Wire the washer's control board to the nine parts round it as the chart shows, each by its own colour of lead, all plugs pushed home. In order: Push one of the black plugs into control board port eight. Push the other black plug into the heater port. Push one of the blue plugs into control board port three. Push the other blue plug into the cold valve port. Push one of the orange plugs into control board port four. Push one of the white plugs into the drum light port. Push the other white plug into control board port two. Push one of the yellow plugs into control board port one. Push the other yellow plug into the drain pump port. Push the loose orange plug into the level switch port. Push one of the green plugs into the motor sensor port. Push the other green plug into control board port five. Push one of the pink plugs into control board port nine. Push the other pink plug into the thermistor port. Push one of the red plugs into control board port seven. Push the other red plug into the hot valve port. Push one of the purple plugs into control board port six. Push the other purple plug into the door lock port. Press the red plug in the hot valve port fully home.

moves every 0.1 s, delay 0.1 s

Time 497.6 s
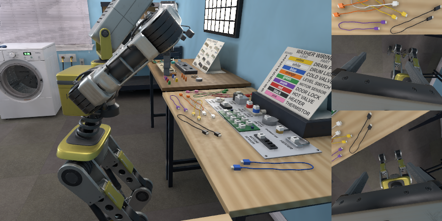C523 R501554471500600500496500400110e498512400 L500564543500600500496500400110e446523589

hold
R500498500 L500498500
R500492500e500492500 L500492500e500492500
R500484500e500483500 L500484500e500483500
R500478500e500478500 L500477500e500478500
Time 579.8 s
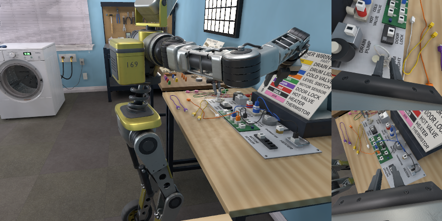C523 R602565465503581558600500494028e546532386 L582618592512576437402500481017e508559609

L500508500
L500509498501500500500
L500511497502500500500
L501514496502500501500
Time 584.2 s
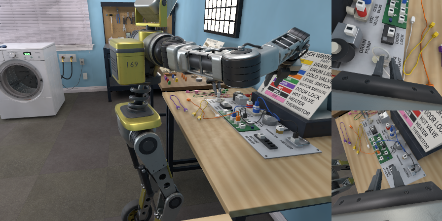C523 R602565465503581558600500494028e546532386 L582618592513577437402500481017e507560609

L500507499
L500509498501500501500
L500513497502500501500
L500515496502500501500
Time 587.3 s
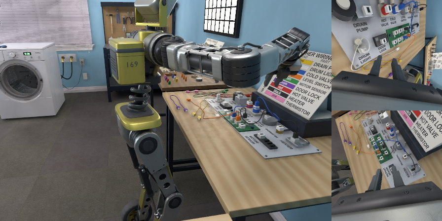C523 R602565465503581558600500494028e546532386 L577594584511573433474437427028e498549618

L494495463494472527500
L494496463494473526500
L494498463494473527500
L494500463494473527500e504495499
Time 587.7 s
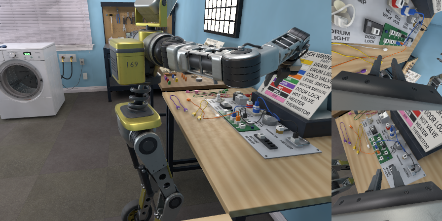C523 R602565465503581558600500494028e546532386 L574592568511572431531432434028e497547619

L494502464494473528500e506494498
L494505466494473528500e507497497
L494508467494473528500e508499496
L495513469494473528500e509500495
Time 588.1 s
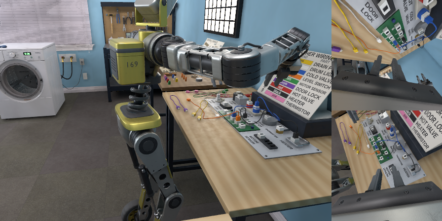C523 R602565465503581558600500494028e546532386 L571593552510570429578451463028e500545618

L496519473495474528500
L497529479495476527500
L498537486496479524500
L499541493497487514500
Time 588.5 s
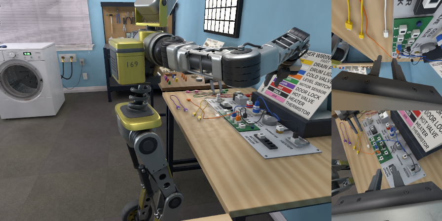C523 R602565464503581558600500494028e546532386 L570602540509568427599487501028e504547615

L499539497
L499524499
hold
hold
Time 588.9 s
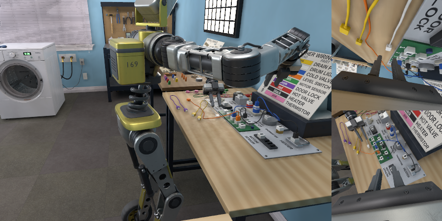C523 R602565465503581558600500494028e546532386 L569617538509566426599500512028e505555612

L500500501
L500503499
L500512492
L499522486e509510490
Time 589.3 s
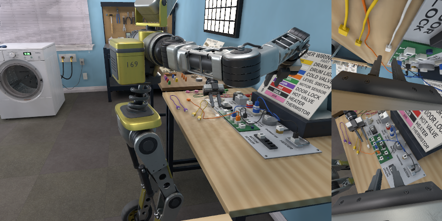C523 R602565465503581558600500494028e546532386 L569618537509567426599500512028e505555612

L499524486
L501520490501499500500
L501513494
L501507497500500500500
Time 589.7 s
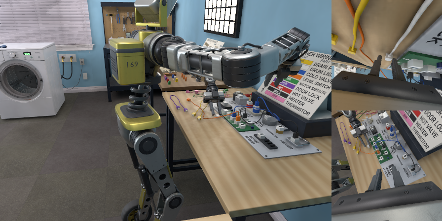C523 R602565465503581558600500494028e546532386 L569627532510567427599500513028e508560608

L500503499
hold
hold
L500500500500500500472
hold
